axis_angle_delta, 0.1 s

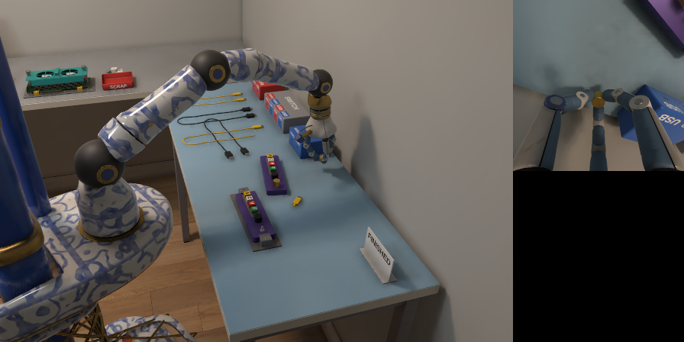R 692 -133 55, 15 -3 -99, 49 87 5, 16, tips 0 -16 146, 13 8 146, -14 8 146. Base. Camera -258 -909 806, 55 63 -55, 76 -66 1

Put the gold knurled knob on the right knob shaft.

position: -3.7 -1.2 1.7; rotation: -0.27 -0.96 0.06 8.3; gripper: 0.1; thumb: 0.0 0.6 -0.2; index: -0.7 -0.4 -0.4; middle: 0.7 -0.4 -0.4
base: 0.0 0.0 0.0
